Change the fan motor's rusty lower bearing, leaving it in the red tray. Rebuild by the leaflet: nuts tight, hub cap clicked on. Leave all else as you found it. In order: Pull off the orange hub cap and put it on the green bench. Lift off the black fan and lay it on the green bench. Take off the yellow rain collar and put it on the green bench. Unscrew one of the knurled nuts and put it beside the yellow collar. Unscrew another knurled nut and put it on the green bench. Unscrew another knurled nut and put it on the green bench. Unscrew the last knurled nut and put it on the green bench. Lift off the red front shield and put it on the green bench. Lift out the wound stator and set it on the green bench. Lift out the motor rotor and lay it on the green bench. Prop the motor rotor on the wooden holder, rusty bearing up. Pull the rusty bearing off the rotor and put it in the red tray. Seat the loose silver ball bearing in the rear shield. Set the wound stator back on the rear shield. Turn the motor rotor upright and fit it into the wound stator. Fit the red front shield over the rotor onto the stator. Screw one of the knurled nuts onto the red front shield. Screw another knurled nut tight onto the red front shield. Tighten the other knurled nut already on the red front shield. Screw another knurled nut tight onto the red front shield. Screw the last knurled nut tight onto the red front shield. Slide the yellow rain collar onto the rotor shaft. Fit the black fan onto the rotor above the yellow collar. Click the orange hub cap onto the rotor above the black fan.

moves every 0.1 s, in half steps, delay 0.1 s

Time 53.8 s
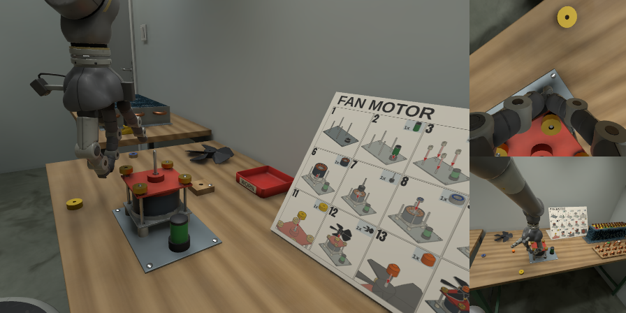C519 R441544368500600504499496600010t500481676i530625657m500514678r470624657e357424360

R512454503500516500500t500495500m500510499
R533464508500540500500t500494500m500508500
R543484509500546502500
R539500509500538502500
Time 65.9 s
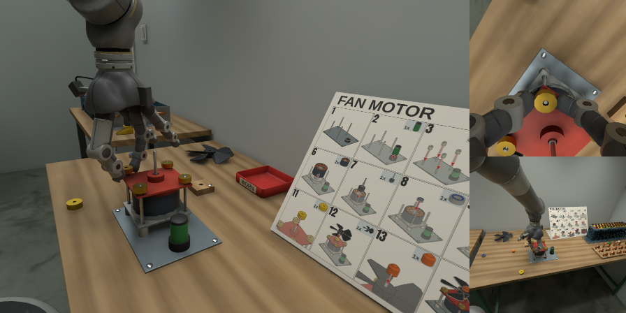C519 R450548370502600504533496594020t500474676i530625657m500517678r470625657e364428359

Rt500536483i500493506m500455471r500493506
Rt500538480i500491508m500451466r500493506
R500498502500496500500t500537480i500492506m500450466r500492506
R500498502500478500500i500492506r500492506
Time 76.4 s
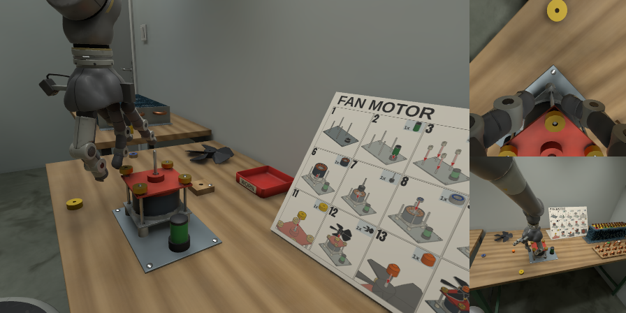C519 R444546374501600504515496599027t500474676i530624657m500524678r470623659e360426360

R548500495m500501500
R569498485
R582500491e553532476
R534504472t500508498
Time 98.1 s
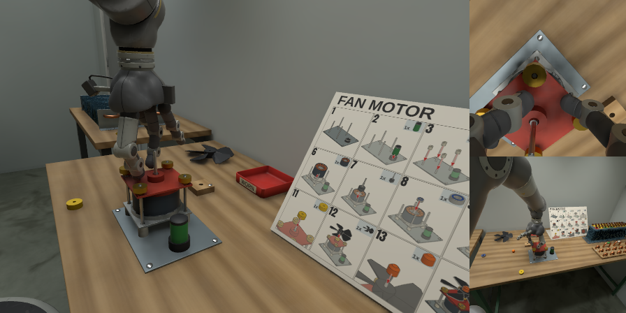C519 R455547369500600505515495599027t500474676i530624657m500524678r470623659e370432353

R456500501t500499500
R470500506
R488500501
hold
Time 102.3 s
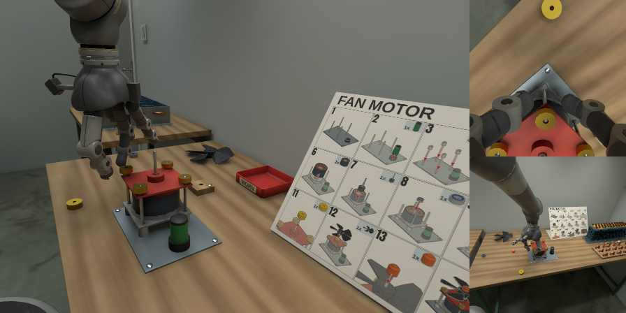C519 R445547371501600505515495599030t500472676i530624657m500525678r470621660e361427356

R526502496r500504496
R516500497r500503497
Rt500501500m500498500r500504496
R500500500t500505500m500494500
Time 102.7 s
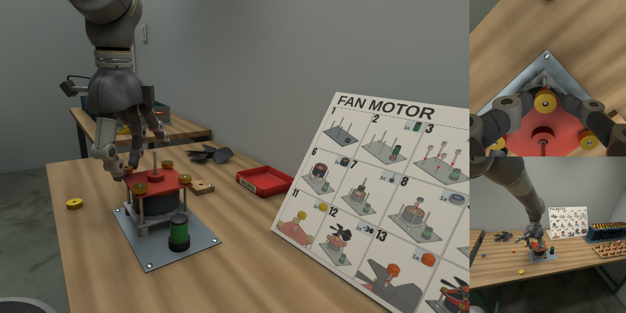C519 R450547370501600505515495599029t500472676i530624657m500525678r470620661e364429355

hold
Rt500505500m500494500
Rt500499500m500494500
Rt500502499m500496498
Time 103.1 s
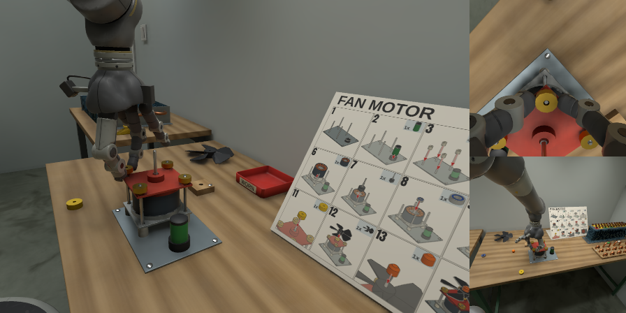C519 R450547370501600505515495599022t500474676i530624657m500519679r470620661e364429355

Rt500510496i500496504m500486494r500502498
Rt500518493i500493506m500477489r500498501
Rt500515495m500482492r500494505
Rt500510497i500492506m500488495r500493505
Rt500511496i500492506m500485494r500495503
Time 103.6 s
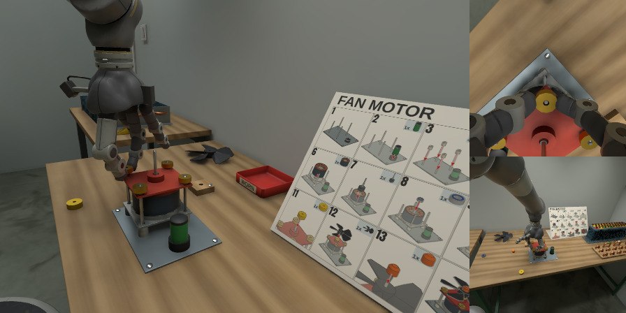C519 R450547370501600505515495599019t500476675i530618663m500518678r470614666e364429355

Rt500513496i500492506m500482493r500496502
Rt500515495i500492505m500478491r500494504
Rt500518494i500492505m500475489r500492505
R500498502500492500500t500519492i500492505m500473487r500492505
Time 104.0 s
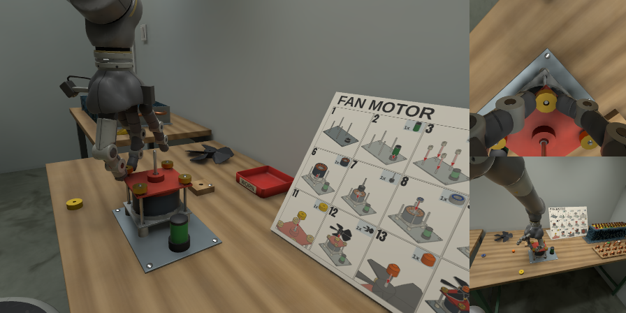C519 R450547370501600505515495599018t500476675i530607670m500518678r470606671e364429355

R500496502500480500500i500492505r500496502
R500494502500474500500t500519493r500498501
R500492500500472500500r500498501
R500492500500480500500
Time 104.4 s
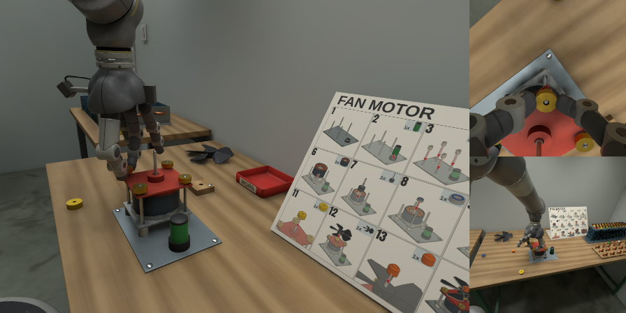C519 R450547370500600505500495600018t500476675i530600675m500518678r470601674e365429354

R498490500
Rt500518493m500474488r500498501
Rt500512496m500482493
Rt500508498m500488496
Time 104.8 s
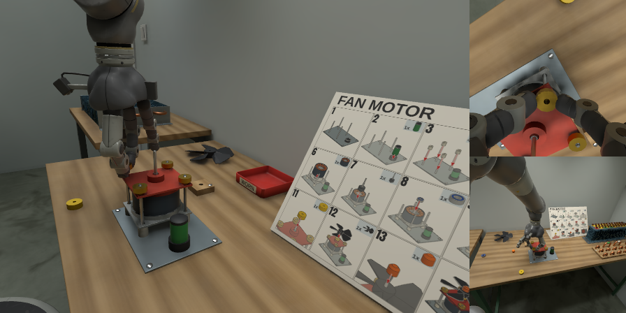C519 R450546370500600505494495600018t500477675i530599675m500518678r470599675e364429354

Rr500499500
Rt500508497
Rr500499500
Rr500497501
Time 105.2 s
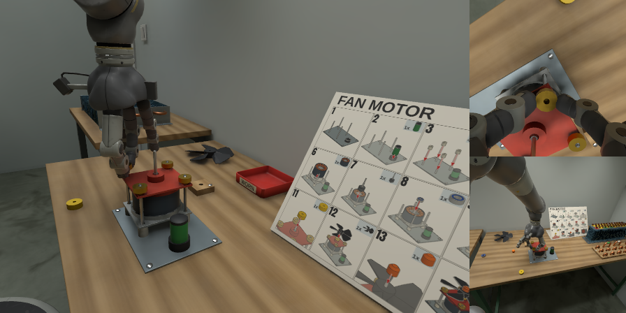C519 R450546370500600505494495600019t500476676i530599675m500518678r470598675e364429354

hold
hold
R500488500
R500472500
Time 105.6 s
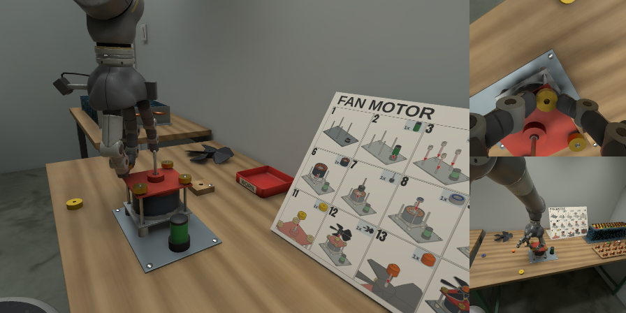C519 R450545370500600505494495600019t500476676i530599675m500518678r470595676e364429354

R482480497500502500500
R455506491500508500500
R441534486500514500500
R437554484500516500500t500509497m500487495
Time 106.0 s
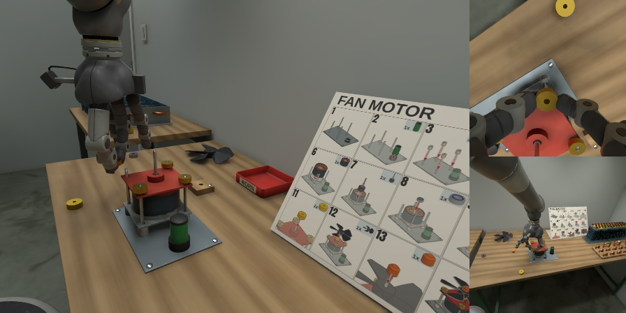C519 R440547368500600505502495600019t500476676i530599675m500518678r470595676e357426357

R441568486500518500500t500511496i500500499m500484493
R447574487500518500500t500513495m500481492
R461568491500514500500t500515495i500499500m500478491
R478554495500510500500t500516494i500496501m500476489
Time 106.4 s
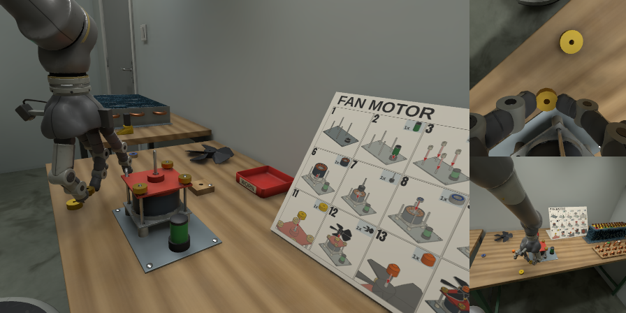C519 R430563366501600505514495599018t500477675i530599675m500518678r470595676e357426356

R490532499t500518493i500496502m500473487e515508487
Re505504490
Rm500474488r500499500
Rt500512496i500498501m500482493r500498501
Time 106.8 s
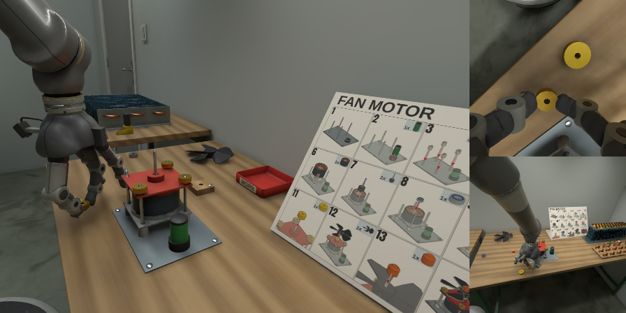C519 R429566365501600505515495599018t500477675i530595676m500518677r470595676e359427354

Rt500508498m500488496
hold
R500504500
R502520498r500501500
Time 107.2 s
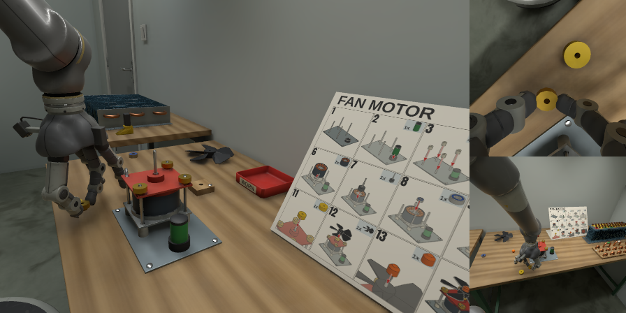C519 R429566365501600504515495599019t500476676i530594677m500518678r470593677e359427354

R502530498
R502520498
Rt500505498i500501500m500492497
Rt500501500i500501500m500498499
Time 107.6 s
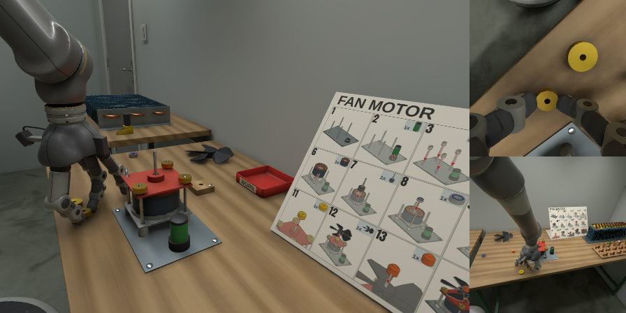C519 R429570365501600504515496599019t500477676i530594677m500519678r470595677e362428353

Rt500498500i500499500m500501500
Rt500497501i500499500m500501500
Rt500495500m500502499
Rt500493500i500504498m500506499r500503498
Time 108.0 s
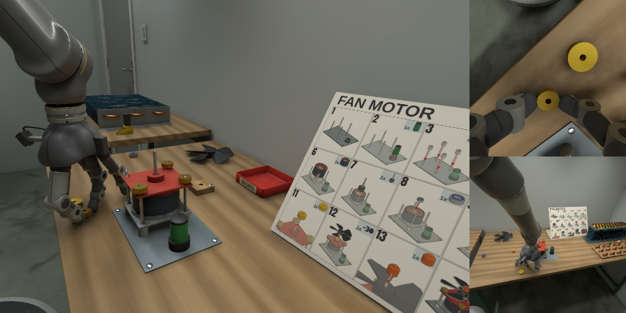C519 R429570365501600504515496599022t500476675i530593677m500522679r470595677e362428353

Rt500491501i500516491m500506500r500516491
Rt500491501i500520489m500505500r500521487
Rt500492501i500520488m500502500r500520488
Rt500493501i500517488r500515489
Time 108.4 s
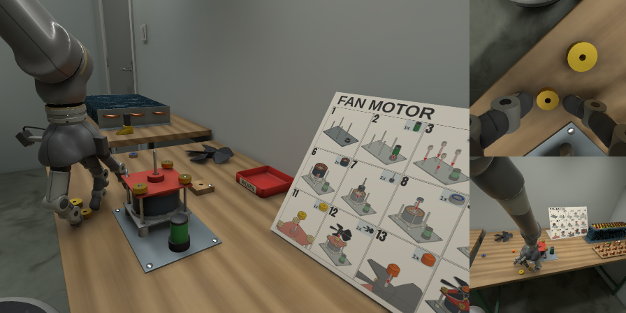C519 R429570365501600504515496599034t500470675i530612667m500527678r470614666e362428353

Rt500494501i500511491r500510492
Ri500508494r500505495
Rt500496502r500503497
R500498500
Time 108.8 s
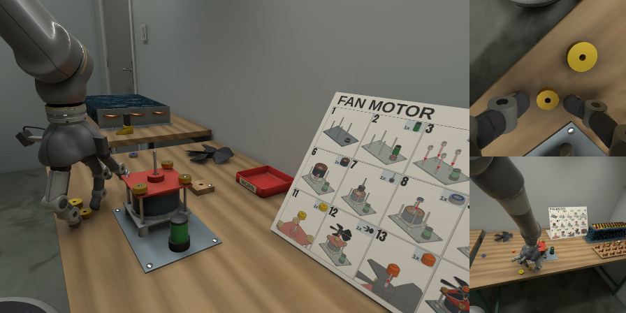C519 R429570365501600504515496599036t500468675i530624657m500527678r470619662e362428353

R500482500r500503497
R502460500t500504500m500498500r500507494
R512432499500504500500t500507499
R528416500500506502500t500505498m500496499r500506494
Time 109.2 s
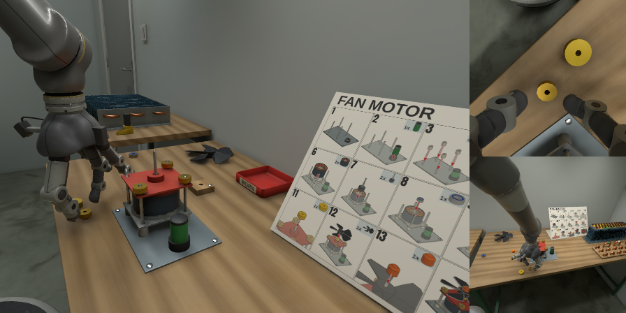C519 R431561365501600504516496599035t500468676i530624657m500526678r470621660e357425356

R546416501500506502500t500502499m500499500r500503497
R558424500500508502500t500505499m500494499
R568430502500508500500t500511497i500496504m500484495r500499500
R576436501500508500500t500500501i500497502m500501501r500501499
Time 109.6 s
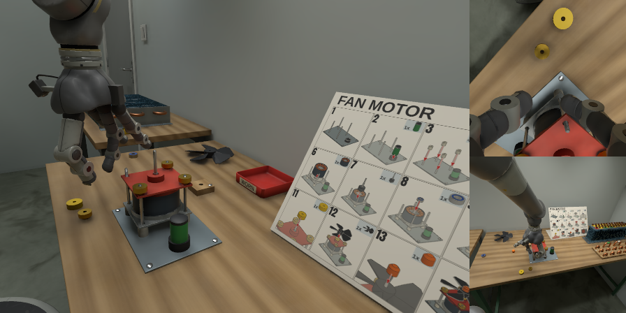C519 R443543365501600504521496598023t500474675i530624658m500520676r470620661e356425357

R582444501500510500500t500499501i500501499r500503497
R586452500500510500500r500507494
R590462502500508500500
R592476502500508500500r500505496
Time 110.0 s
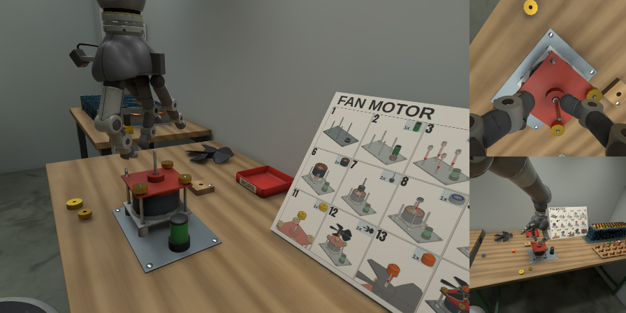C519 R462532365501600504528496596028t500473676i530624657m500524678r470622660e368431355

R592500502500508500500r500503497e575550485
R580522503500506498500
R550540501500504498500
R522542501
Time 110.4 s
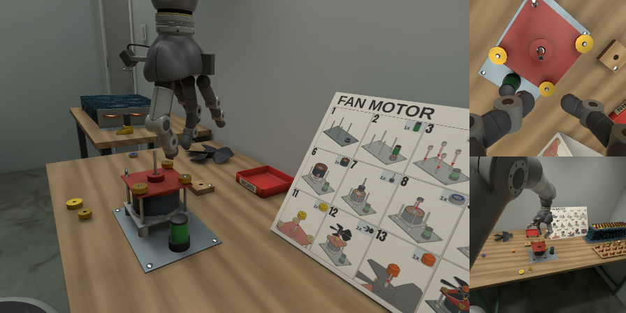C519 R478536366500600504533496594028t500473676i530625657m500525678r470624657e383441353

R506524500500502498500
hold
hold
hold
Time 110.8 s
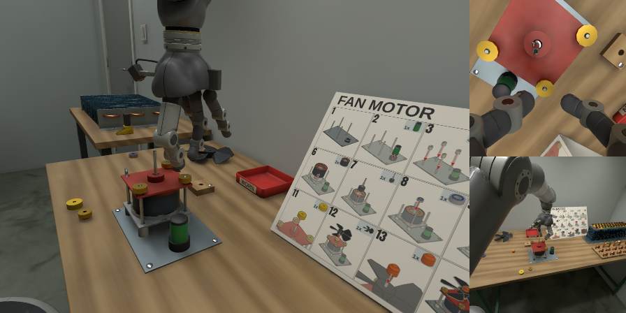C519 R479539366501600504534496594028t500473676i530625657m500525678r470625657e384442352

R500518500
R500536500
R500540500
R500534500
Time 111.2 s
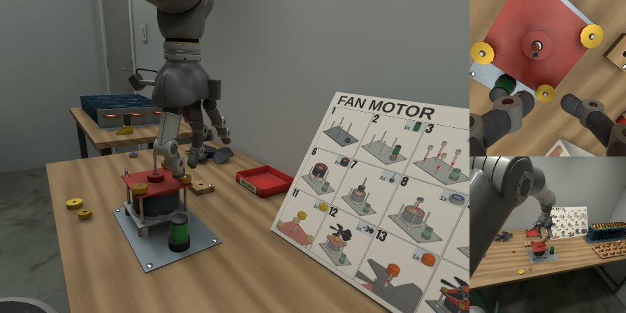C519 R479545366501600504534496594028t500473676i530625657m500525678r470625657e386444352

R500520502
Rt500504500m500495500
Rt500505500m500494500
Rt500501500
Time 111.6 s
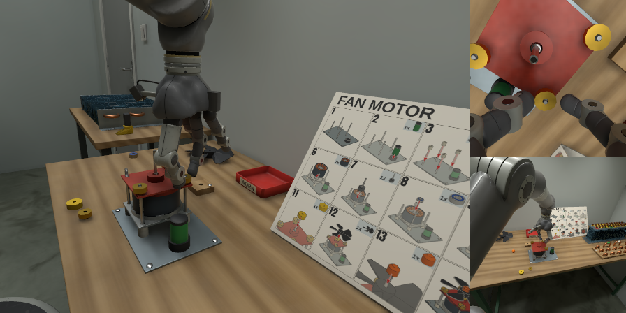C519 R479547366501600504534496594024t500474676i530625657m500522678r470625657e387444352

R500502502500500498500t500499500m500494500
R500502502m500494500
Rt500501499m500498499
Rt500516495i500497503m500480491r500496503
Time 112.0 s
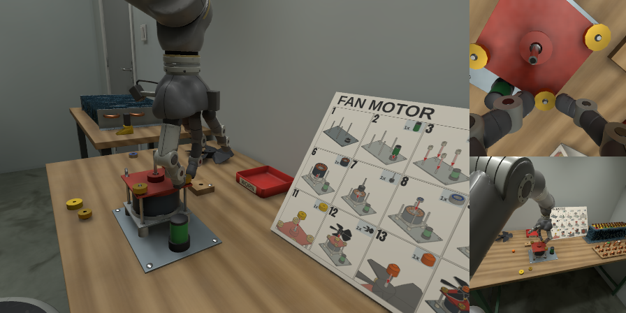C519 R479547366502600504534496594021t500473676i530625657m500518679r470625657e386444352

Rt500530487i500493506m500461477r500493506
R500502500500496500500t500538480m500449464r500493506
R500500500500478500500t500536481i500492506m500450465r500492506
R500500502500460500500i500492506m500449465r500492506
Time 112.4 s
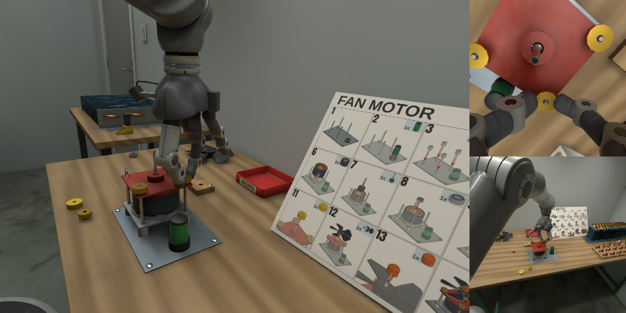C519 R479548366501600504523496597016t500477675i530616664m500516677r470616664e386444351

R500500502500452500500i500492506r500492506
R500500502500454500500i500492505r500492505
R500500500500472500500i500492505r500492505
R500500500500490500500t500527488i500495503m500459477r500495503
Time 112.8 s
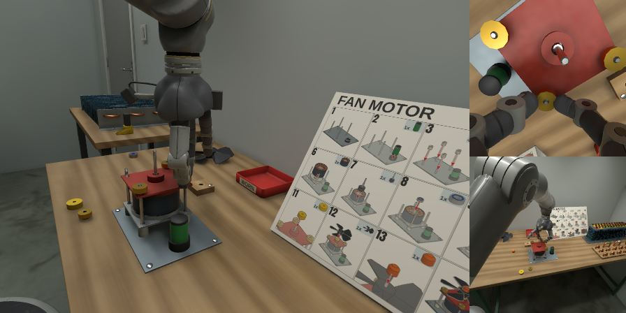C519 R479548366500600504496496600016t500478675i530607670m500517677r470607670e387445350

Rt500509497i500502499m500485494r500502499
Rt500499500i500505497m500501500r500505497
Rt500498500i500505497m500502500r500505497
Rt500497500m500502500
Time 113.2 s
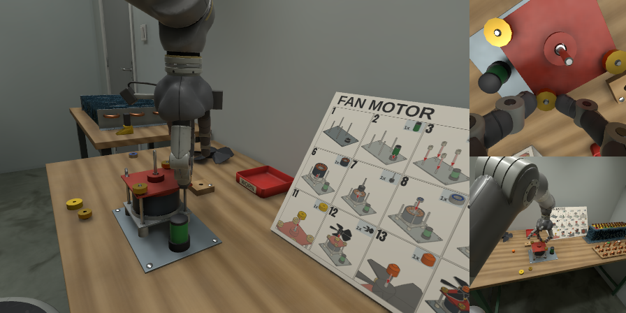C519 R479548366500600504495496600021t500475675i530611668m500519678r470610668e387445349

hold
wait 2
R504498500500504500500
R522496497500522500500t500501500
R536496492500536500500t500503500
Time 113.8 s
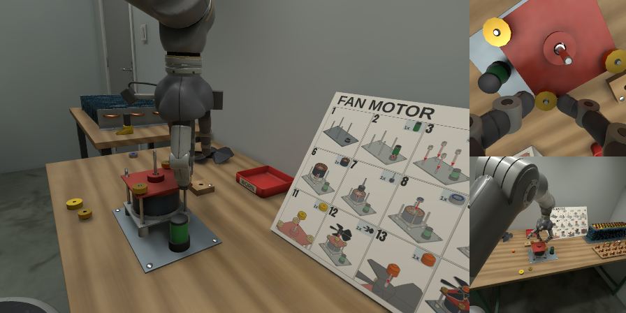C519 R481547365501600504503496600023t500473675i530611668m500520678r470611668e388446350

R525498476500526500500t500502500i500504497m500504500r500504497e516518493
R504498464t500501500i500508494r500509493
R477496481500502500500t500499501i500510492m500504500r500511492
R457498513t500498501i500509493r500509493
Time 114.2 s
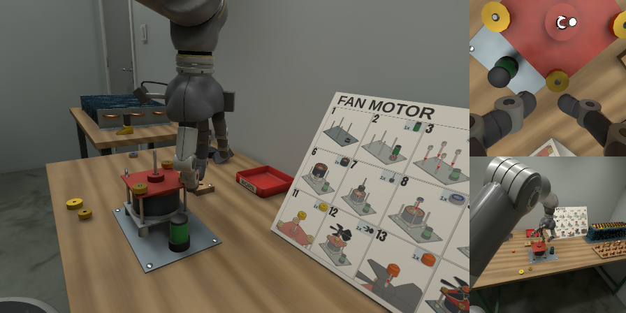C519 R483547360501600504515496599025t500475675i530618663m500523678r470618662e388447348

R439500518i500506495
R429504511r500502498
R466506532r500503497
R512504559i500501499
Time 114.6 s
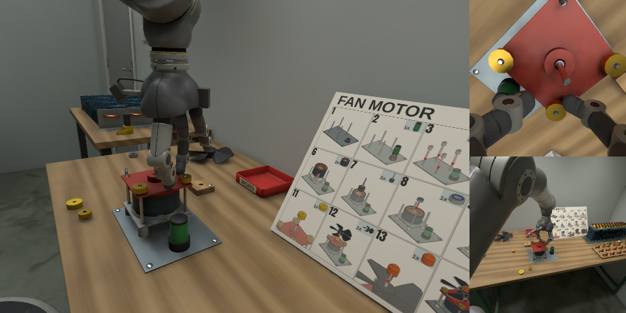C519 R472547364501600504515496599028t500474676i530623658m500525678r470621660e381440350

R541504537r500504496
R550502495i500501499r500505496
R569500485
R572504495t500506499r500503497
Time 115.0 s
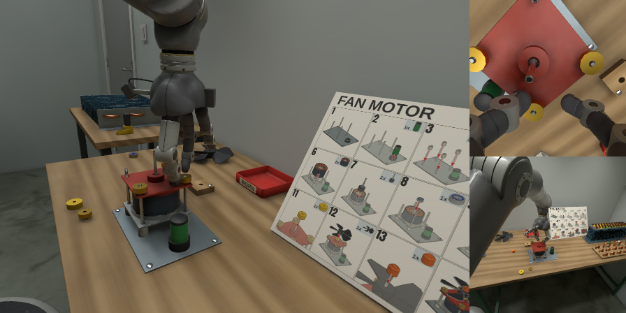C519 R482547368500600504516496599033t500468677i530624657m500525678r470624658e389447352

R530500472t500507498
R486494439t500503499
R461496458t500501500
R452500505
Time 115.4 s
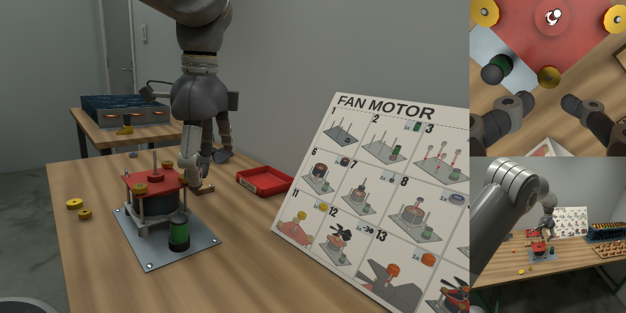C519 R484547360500600504515496599027t500474676i530624657m500525678r470625657e389447349

R439500518t500499500e454460495
R430502509
R468502530m500496499
R514504563
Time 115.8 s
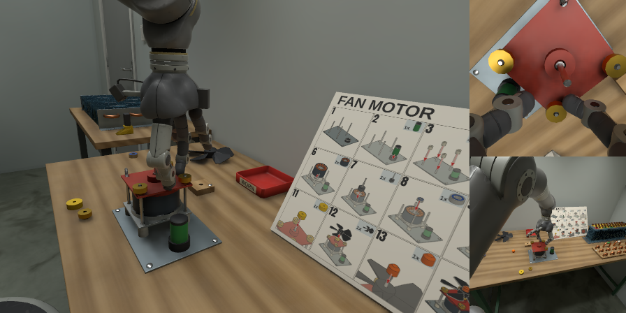C519 R472547363501600504515496599029t500473676i530624657m500525678r470625657e381440350

R539504540
R548502495
R569498483t500503500
R574502493t500507499
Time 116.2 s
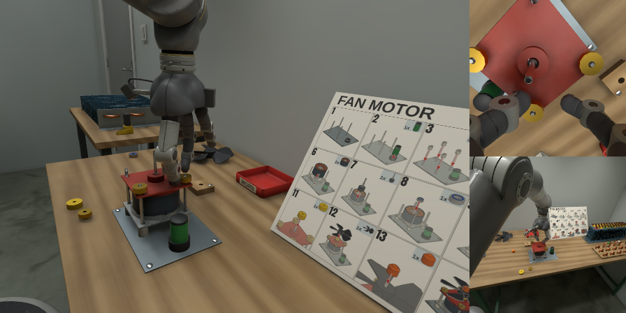C519 R480547368500600503516497599034t500468677i530624657m500524678r470625657e389447352

R532502472t500508499
R486496441t500503499
R461494458
R452498503t500499500
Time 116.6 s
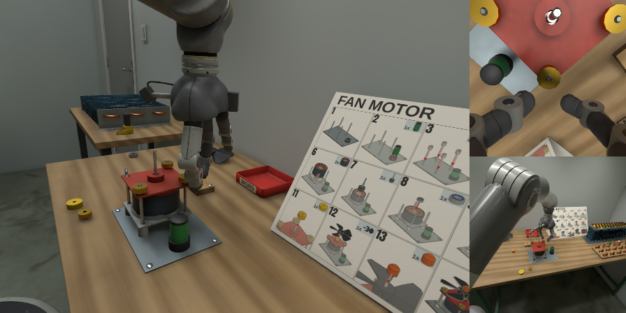C519 R484547360500600504515496599027t500474676i530624657m500524678r470625657e389447349

R439500518
R431502511m500497500
R468502530
R512504559e517508515
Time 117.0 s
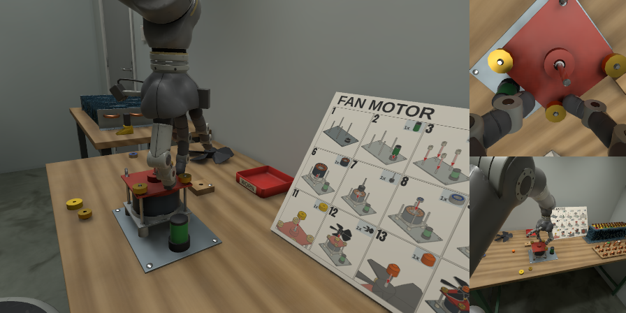C519 R472547364501600504515496599028t500474676i530624657m500525678r470625657e381440351

R539504540
R548500497
R569498485
R572504495t500506499
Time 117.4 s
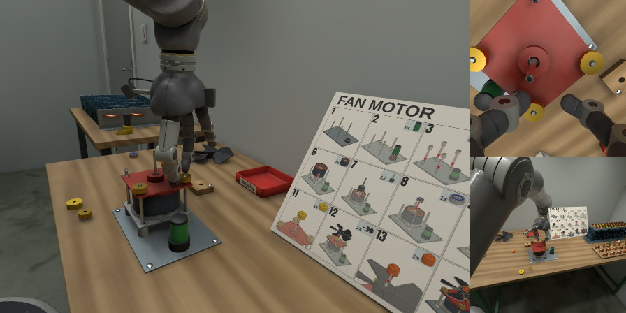C519 R480547368500600503516497599033t500468677i530624657m500524678r470625657e389447351

R532502470t500507498
R488496439t500503499
R461494460t500501500
R450498505
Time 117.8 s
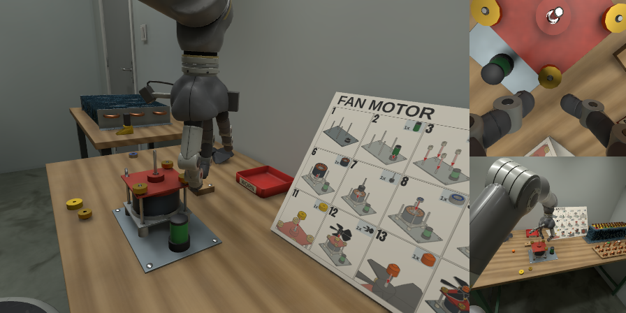C519 R484547360500600504515496599027t500474675i530624657m500524678r470625657e389447349

R439500518
R430502509
R468500530m500495499
R512502561
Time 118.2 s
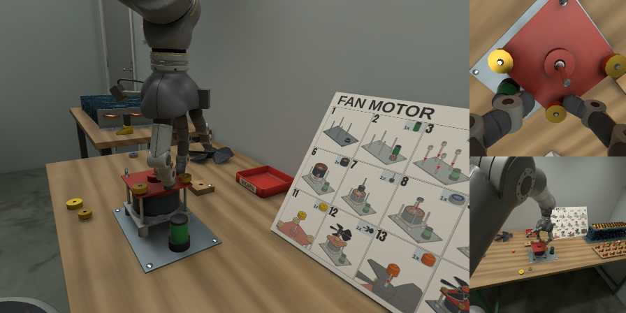C519 R472547363501600504515496599029t500474676i530624657m500525678r470625657e381440350

R539504540m500499500
R548502495e538534494
R569498483
R574504495m500501500
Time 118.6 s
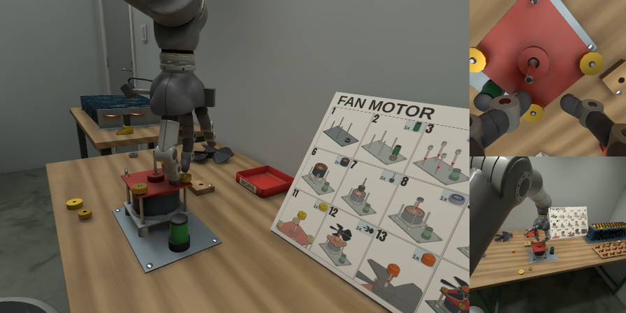C519 R479547368500600503516497599033t500468677i530624657m500524678r470625657e389447351

R532502472t500507498
R488496439t500503499
R461494460t500501500
R450498505
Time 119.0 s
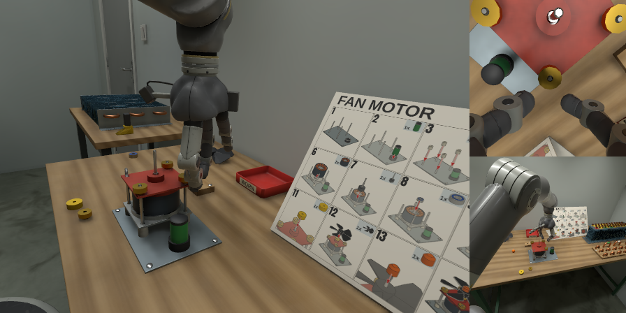C519 R483547360501600504515496599028t500474676i530624657m500525678r470625657e389447348

R439500518t500499500
R428502503m500495499
R456500495
R486500501
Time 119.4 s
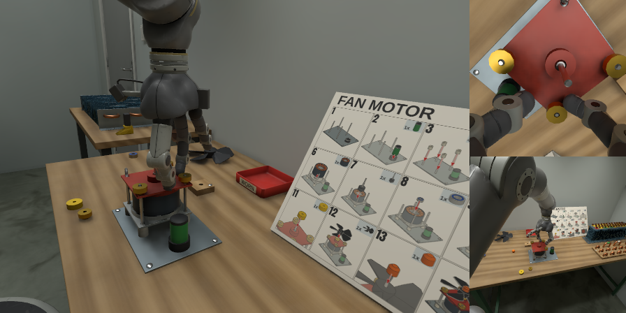C519 R471547362501600504515496599028t500473676i530624657m500525678r470625657e380440349

Rm500499500
Rm500501500
R502500506m500501500
R514500537
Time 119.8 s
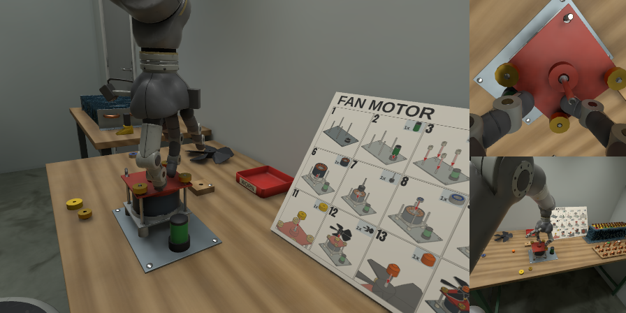C519 R471547363501600504515496599028t500473676i530624657m500525678r470625657e380440349

R528500560
R538500536
R548502495
R567500486t500503500
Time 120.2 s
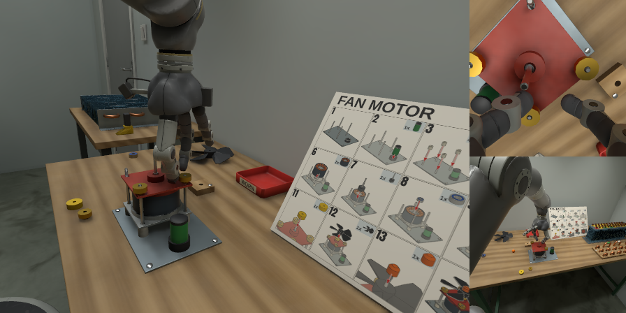C519 R476547370500600503516497599033t500469677i530624657m500525678r470625657e386444352

R572502495t500507499
R532500470t500508499e519526481
R488496437t500504499e484496465
R461496458t500501500e465472478
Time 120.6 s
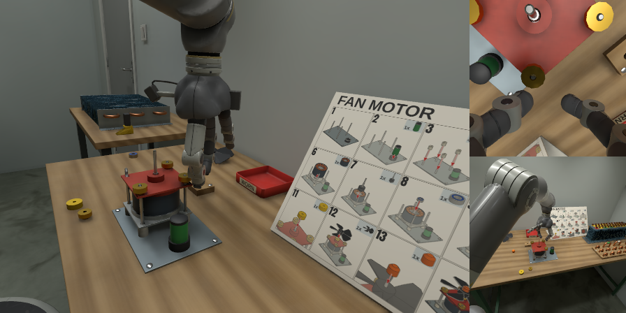C519 R486547364500600504515496599028t500474676i530624657m500525678r470625657e391449349

R450498505t500499500
R439500518
R430502509m500496499
R468500530m500495499
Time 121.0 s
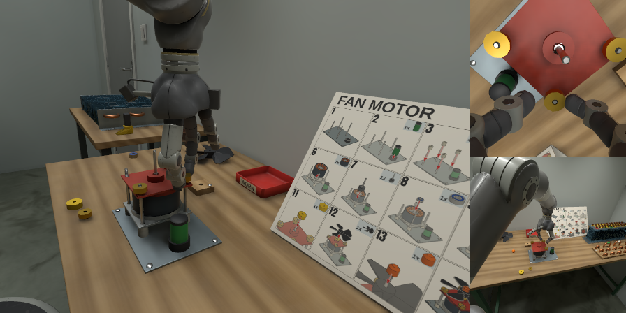C519 R475547363501600504515496599030t500474676i530624657m500527679r470625657e381441349

R512500561m500498500
R541504539
R550502495
R569498483
